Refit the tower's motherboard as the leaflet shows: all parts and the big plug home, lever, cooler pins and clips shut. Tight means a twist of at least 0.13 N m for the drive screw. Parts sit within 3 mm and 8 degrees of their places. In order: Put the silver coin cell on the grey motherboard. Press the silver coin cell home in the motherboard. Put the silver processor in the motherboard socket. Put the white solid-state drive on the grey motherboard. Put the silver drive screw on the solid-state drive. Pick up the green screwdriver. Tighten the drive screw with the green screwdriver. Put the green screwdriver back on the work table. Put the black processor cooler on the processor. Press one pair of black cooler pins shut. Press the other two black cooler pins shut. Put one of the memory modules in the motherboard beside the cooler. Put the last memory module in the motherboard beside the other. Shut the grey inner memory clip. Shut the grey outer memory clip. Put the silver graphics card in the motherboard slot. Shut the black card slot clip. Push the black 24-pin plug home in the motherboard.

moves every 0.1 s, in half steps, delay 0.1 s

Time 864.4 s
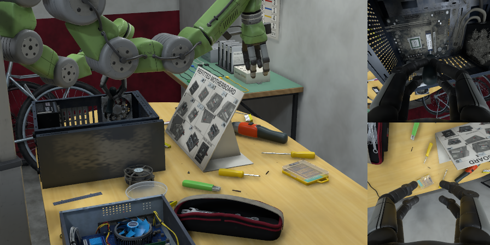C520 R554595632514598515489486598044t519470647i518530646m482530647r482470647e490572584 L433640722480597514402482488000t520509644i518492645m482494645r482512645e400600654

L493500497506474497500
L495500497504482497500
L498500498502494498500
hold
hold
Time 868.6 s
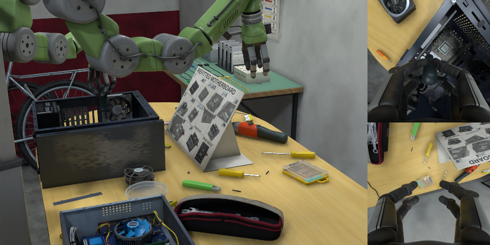C520 R554595632514598516489486598044t519470647i518530646m482530647r482470647e490572584 L423639728500600500587500450012t520515645i518487645m482488645r482514645e393582657

L498498498500386500500t498503501i500495501m500495501
L500496498500386500500t499500500i500500501m500500501r500501500
L500496498500388500500t500498500i500502500m500502500r500499500
L500498498500388500500
L500498498500388500500
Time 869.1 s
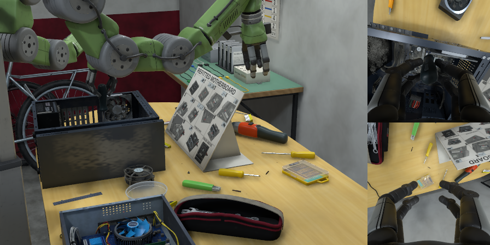C520 R554595632514598516489486598044t519470647i518530646m482530647r482470647e490572584 L423639728500600500585500552021t518519647i518481647m482481647r482519647e393587657

L500498498500386502500
L498498498500386502500
L500498498500388500500
L500500498500388500500
L498498498500386500500
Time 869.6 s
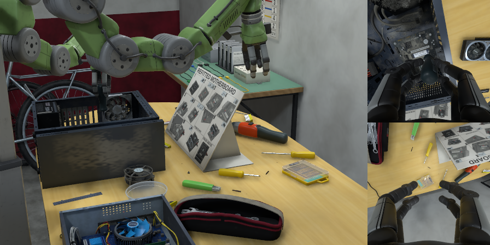C520 R554595632514598516489486598044t519470647i518530646m482530647r482470647e490572584 L423639728500600500494500600020t518518647i518482647m482481647r482518647e393592658

L497498496500386500500
L500498498500388500500
L500500498500388500500
L500498498500386500500
L498498498500388500500
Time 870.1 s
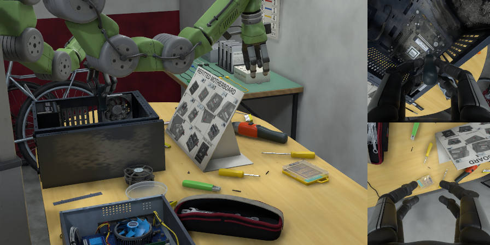C520 R554595632514598516489486598044t519470647i518530646m482530647r482470647e490572584 L423639728500600500410500543020t518518647i518482647m482482647r482518647e394596659

L500498498500388500500
L500498498500388500500
L500498498500388500500
L498498498500386500500
L498498498500386500500
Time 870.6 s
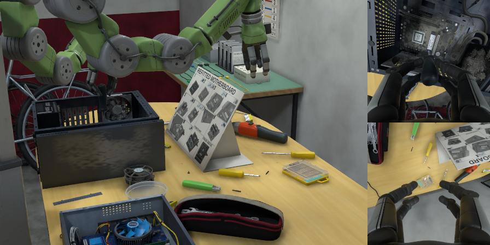C520 R554595632514598516489486598044t519470647i518530646m482530647r482470647e490572584 L423639728500600500419499441020t518518647i518482647m482482647r482518647e395600660

L498498498500388500500
L500498498500388500500
L499498496500388500500
L499498496502396500500
L500498498502434500500
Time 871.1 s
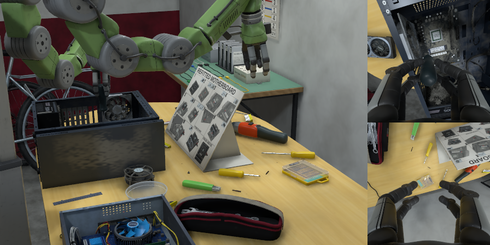C520 R554595632514598516489486598044t519470647i518530646m482530647r482470647e490572584 L423639728500600499512499401020t518518647i518482647m482482647r482518647e395604662

L500498498
hold
L497498496500500500500
hold
hold
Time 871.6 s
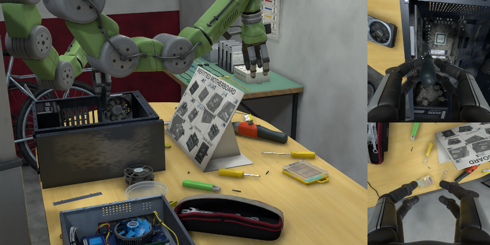C520 R554595632514598516489486598044t519470647i518530646m482530647r482470647e490572584 L423639728500600500531500405020t518518647i518482647m482482647r482518647e395605661

L500498498
hold
Lt500495500i500505500m500505500r500495500
hold
Lt500495500i500505500m500505500r500494500
Lt500495500i500505500m500506500r500494500
Lt500495500i500505500m500506500r500494500
Lt500495500i500500499m500506500r500499500
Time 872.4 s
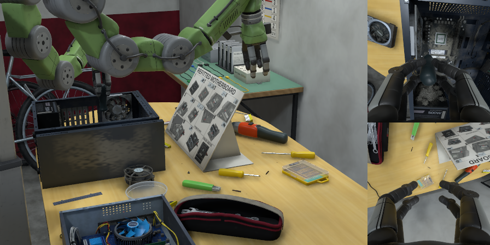C520 R554595632514598516489486598044t519470647i518530646m482530647r482470647e490572584 L423639728500600500531500405009t518512647i518487647m482487647r482513647e395605661

Lt500498499i500504498m500504498r500495498
Lt500493496i500512495m500511494r500487494
Lt500489494i500520492m500518491r500480490
Lt500487493i500521490m500519490r500479489
L500498498500526500500t500488494i500519491m500518491r500480490
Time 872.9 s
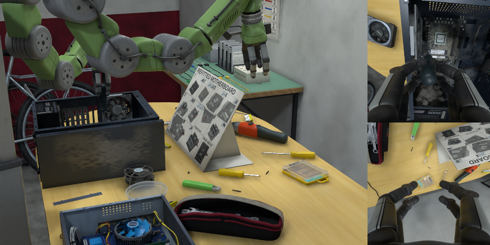C520 R554596632514598515489486598044t519470647i518530646m482530647r482470647e490572584 L423639728500600500531500405003t519508646i518489646m482491646r482510646e395605661

L499500496500574500500m500517492
L497500496500606500500
L498500498500616500500
L500502498500618500500
L500502498500618500500
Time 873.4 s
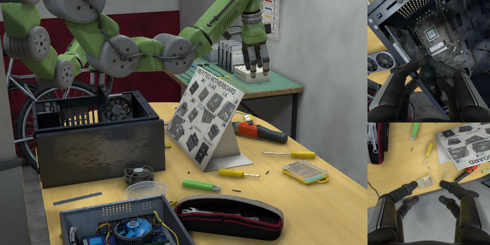C520 R554595632514598516489486598044t519470647i518530646m482530647r482470647e490572584 L423640728500600500463500407001t519507645i518490646m482493645r482510646e395603661

L500500498500616500500
L497500496500616500500
L497502496500618500500
L500500498500618500500
L500500498500618500500
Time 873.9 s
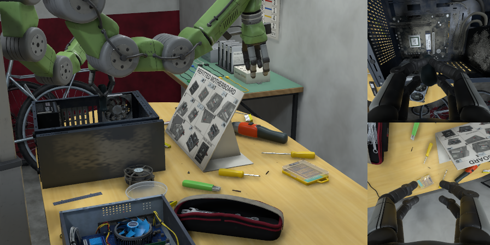C520 R554596632514598515489486598044t519470647i518530646m482530647r482470647e490572584 L423640728500600500400500491001t520507645i518490646m482493645r482510646e394600660

L498500498500618500500
L498500498500618500500
L500500498502618500500
L500500498502616500500
L499500496500616500500
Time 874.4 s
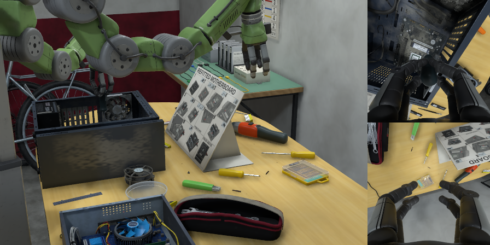C520 R554595632514598516489486598044t519470647i518530646m482530647r482470647e490572584 L423640728500600500448500586001t520507645i518490646m482493645r482510646e394596659

L498500498500618500500
L498500498500618500500
L498500498502618500500
L500500498502618500500
L500500498500618500500
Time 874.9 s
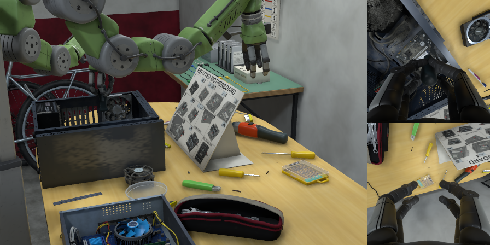C520 R554596632514598516489486598044t519470647i518530646m482530647r482470647e490572584 L423640728500600500553500585001t520507645i518490646m482493645r482510646e393592658

L500500498500616500500
L498500498500616500500
L498500498500618498500
L498500498500618498500
L500500498500618500500
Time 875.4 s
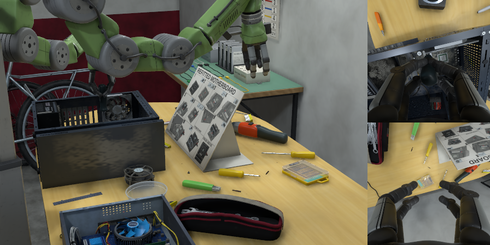C520 R554595632514598516489486598044t519470647i518530646m482530647r482470647e490572584 L423640728500600500600500490001t520507645i518490646m482493645r482510646e393587657

L500500498500598500500
L499500496500560500500
L498500498500530500500
Le500470498
Le500472498
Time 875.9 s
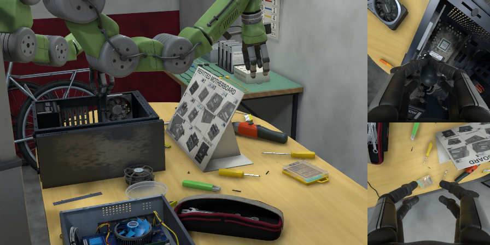C520 R554595632514598516489486598044t519470647i518530646m482530647r482470647e490572584 L423640728500600500569500427001t520507645i518490646m482493645r482510646e393584657

hold
hold
hold
Lt499492496i500516493m500514493r500483492
L499498496500492500500t499499499i500507497m500504497r500493496
L499498496500452500500t499508501i500496500m500493501r500504500
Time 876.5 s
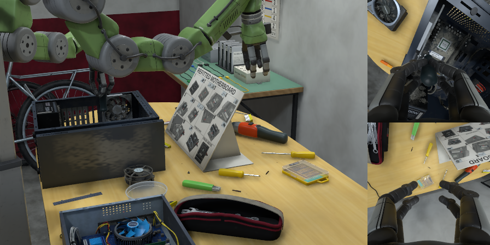C520 R554595632514598516489486598044t519470647i518530646m482530647r482470647e490572584 L423640728500600500567500426001t520507645i518490646m482493645r482510646e393581657

L498498498500410500500t499510501i500492501m500489501r500508500e500508502
L498496500502392500500t499510501i500491501m500489501r500508500
L500496498502388500500i500492501m500492501r500507501
L500496498500386500500t500502501i500496501m500497501r500503501
L500498498500386500500i500499500
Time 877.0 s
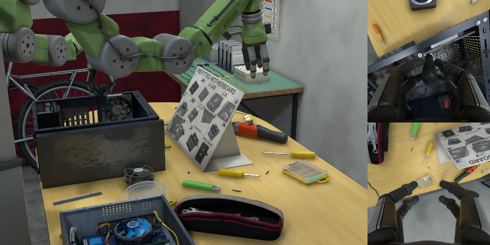C520 R554595632514598515489486598044t519470647i518530646m482530647r482470647e490572584 L423640728500600500600500494021t518519646i518482647m482482646r482518646e393584657

L500498498500388500500t500499500i500501500m500501500r500499500
L500498498500388500500
L498496498500386500500
L498498498500388500500i500501500
L500498498500388500500
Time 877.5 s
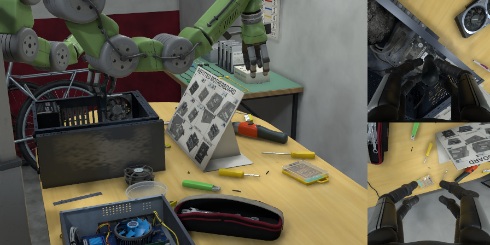C520 R554595632514598516489486598044t519470647i518530646m482530647r482470647e490572584 L423639728500600500552500585021t518518647i518481647m482482647r482519647e393589657

L500498498500386500500
L499500496500386500500
L500498498500388500500
L500498498500388500500
L498498498500388500500
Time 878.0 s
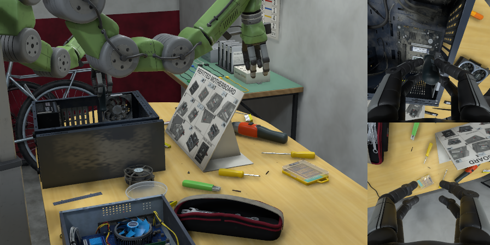C520 R554595632514598516489486598044t519470647i518530646m482530647r482470647e490573584 L423639728500600500450500587020t518518647i518482647m482482647r482519647e394594658

L498498498500388500500
L500498498500388500500
L500500498500386500500e503506506
L500498498500386500500
L497498496500388500500
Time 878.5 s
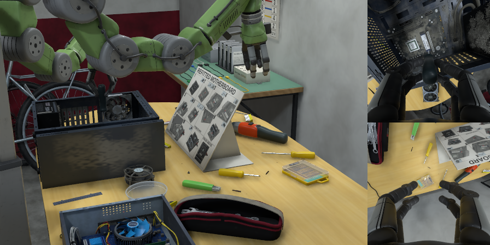C520 R554595632514598516489486598044t519470647i518530646m482530647r482470647e490572584 L423639728500600500400500498020t518518647i518482647m482482647r482519647e394597659

L498498498500388500500
L498498498500388500500
L500498498500388500500
L500498498500388500500e501504504
L500498498502386500500
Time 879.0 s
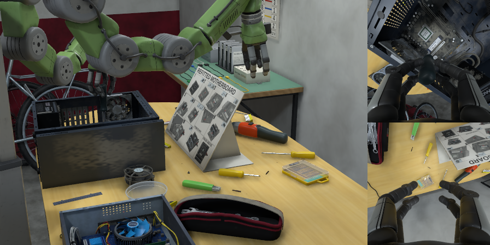C520 R554595632514598516489486598044t519470647i518530646m482530647r482470647e490572584 L423639728500600499454499411020t518518647i518482647m482482647r482518647e395601660

L497498496502386500500e500506502
L497498496500396500500
L500498498500436500500
L500498498500476500500
hold
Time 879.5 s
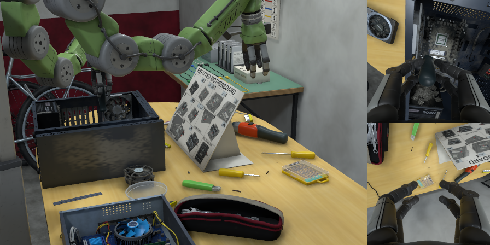C520 R554595632514598516489486598044t519470647i518530646m482530647r482470647e490572584 L423639728500600500542500409020t518518647i518482647m482482647r482518647e395602661

hold
hold
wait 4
Lt500495500i500505500m500505500r500495500
hold
Lt500495500i500505500m500505500r500495500
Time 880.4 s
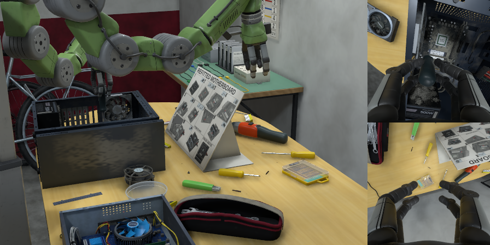C520 R554596632514598515489486598044t519470647i518530646m482530647r482470647e490572584 L423639728500600499544500410019t518517647i518483647m482482647r482518647e395602661

L499498496t500495500i500506500m500505500r500494500
Lt500495500i500506500m500505500r500494500
Lt500495500i500500499m500505500r500499500
L500498498t500495500i500499499m500506500r500500499
Lt500495500m500506499
